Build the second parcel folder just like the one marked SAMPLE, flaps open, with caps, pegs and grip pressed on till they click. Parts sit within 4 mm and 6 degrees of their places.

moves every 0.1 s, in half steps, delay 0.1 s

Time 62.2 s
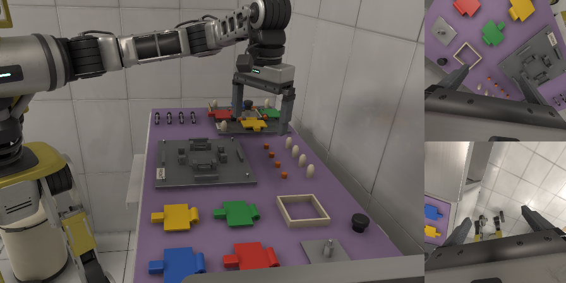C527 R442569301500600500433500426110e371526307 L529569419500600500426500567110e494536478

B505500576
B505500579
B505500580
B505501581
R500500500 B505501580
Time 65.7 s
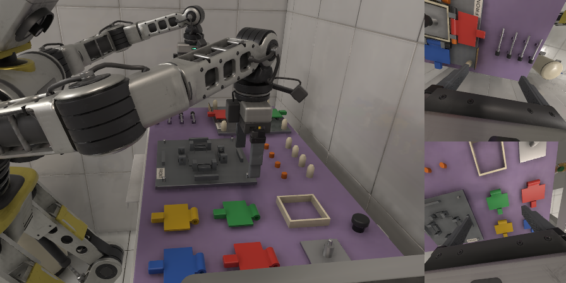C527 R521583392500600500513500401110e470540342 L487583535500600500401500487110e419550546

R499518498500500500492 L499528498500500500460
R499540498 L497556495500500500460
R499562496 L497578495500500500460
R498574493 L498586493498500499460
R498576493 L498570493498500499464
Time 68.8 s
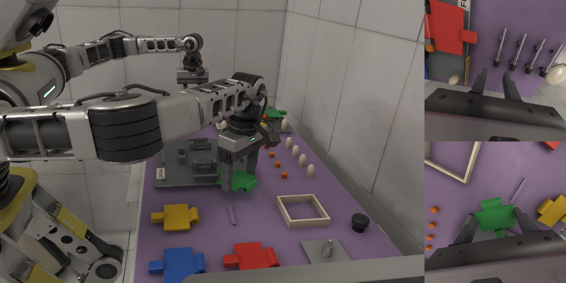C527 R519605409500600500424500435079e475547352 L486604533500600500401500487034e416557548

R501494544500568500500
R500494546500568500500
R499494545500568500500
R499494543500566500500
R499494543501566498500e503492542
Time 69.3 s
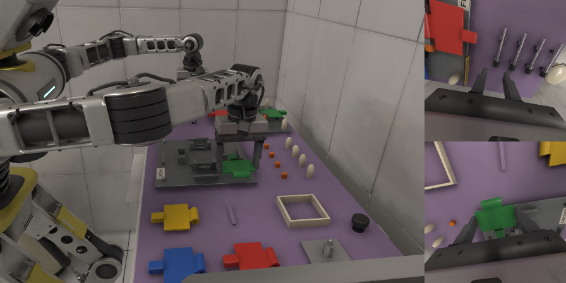C527 R519603422499600500400499500079e476547363 L486604533500600500401500487034e416557548

R499496545501568498500e501490544
R499494545500568500500e499492545
R501494544500568500500e498496547
R499494543500568500500e496496547
R499496543500568500500e494498546
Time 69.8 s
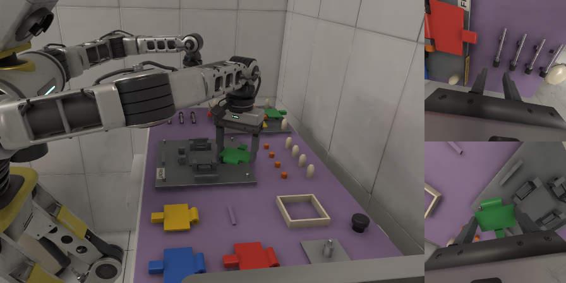C527 R519602435500600500421500561079e476545376 L486605533500600500401500487034e416557548

R499494543501568498500
R499494545500568500500
R499496543500566500500
R500496541500562500500
R501496537501556498500
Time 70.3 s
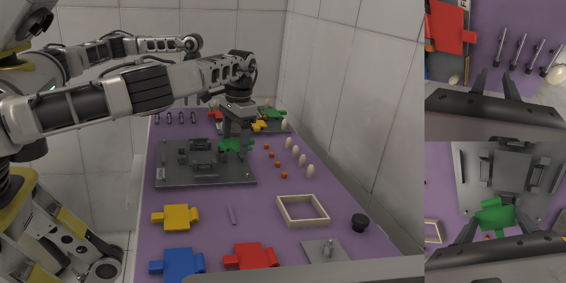C527 R519601445500600500466500594079e473546390 L486605533500600500401500487034e416557548

R499504527501540498500
R500512515500524500500
hold
R499502502500502500500
R500500500
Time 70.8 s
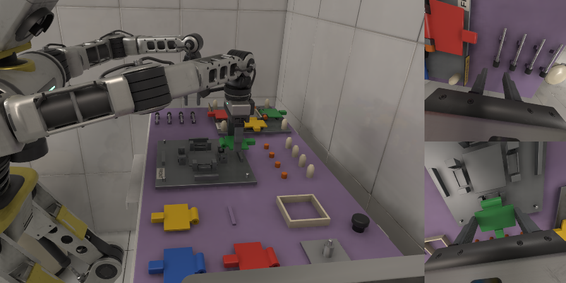C527 R519602449500600500487500599079e472548395 L486605533500600500401500487034e416557548

hold
hold
hold
R500512500500502500500
R501524498e502502494
R501528498e502504494
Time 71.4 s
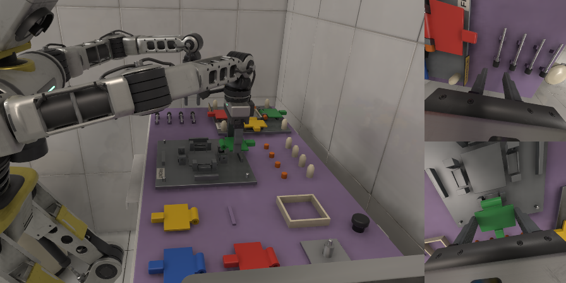C527 R519605449500600500488500599079e472548395 L486604533500600500401500487034e416557548

R500524500502500499500
R500522500
R500516500500500500500
hold
hold
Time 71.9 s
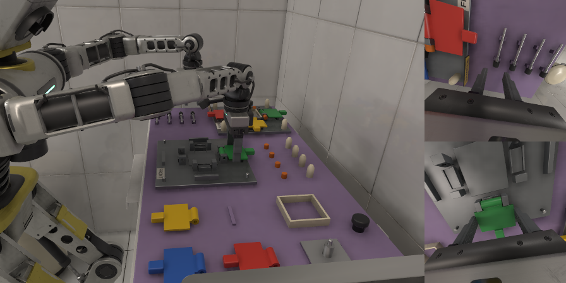C527 R519610449500600500488500599079e473550394 L486605533500600500401500487034e416557548

hold
R500500500500500500513
hold
hold
hold
R502488499500498500500
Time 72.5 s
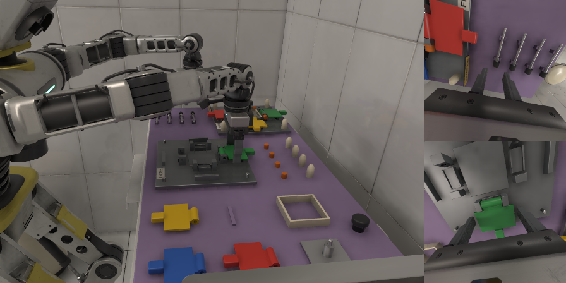C527 R519610449500600500488500599092e473550394 L486604533500600500401500487034e416557548

R502468499499492498500
R507462496497476495500
R515474489494454490500
R522486485491440487460
R525490484487436486460
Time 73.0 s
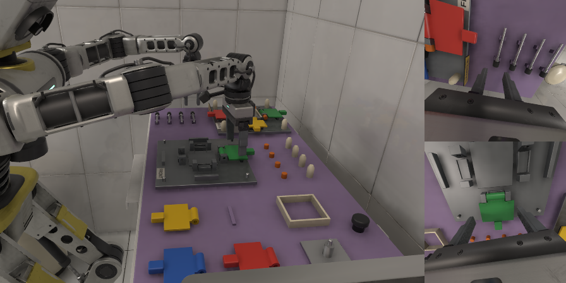C527 R521603448506600498463504593092e472547393 L486605533500600500401500487034e416557548

R525492484485436486460e500486494
R525496484485436488477e498486491
R525496484482436489500
R525498484480436489500
R525498484478436490500
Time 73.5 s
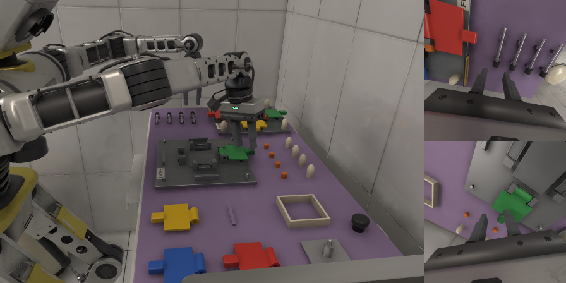C527 R528602443521597491418523553036e473544390 L486605533500600500401500487034e416557548

R525500484475436491500
R525500484473438493500
R525500484471438492500e499492496
R525502484471438492500e502492494
R525502484469440494500e501496496
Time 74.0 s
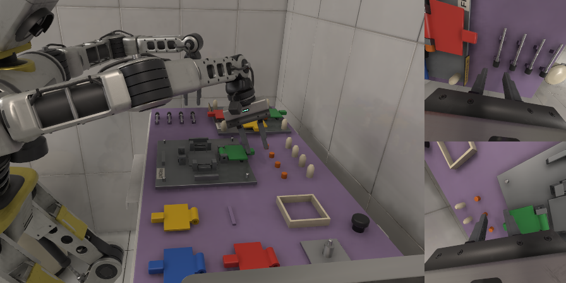C527 R535601438537592485407535490036e473543389 L486604533500600500401500487034e416557548

R525504484466442495500e501498498
R522506485464442497500
R521510485462444496500
R520514487461444498500
R520516489461448498500
